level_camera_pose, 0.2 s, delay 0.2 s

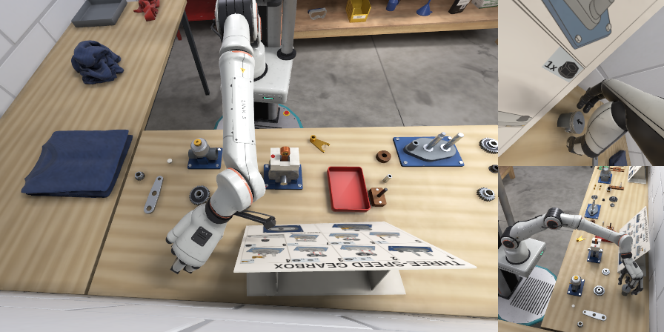R -204 661 128, -39 89 23, -52 0 -86, 73, tips 21 19 177, 33 114 178, 9 114 178, -14 57 94, -30 56 85. Camera 721, -7 87 49, 100 8 0
R449665282461589523448500414073t500500500i500500500m500500500r500500500l500500500

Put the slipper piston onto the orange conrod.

R449667282461589523448500414074r500500501
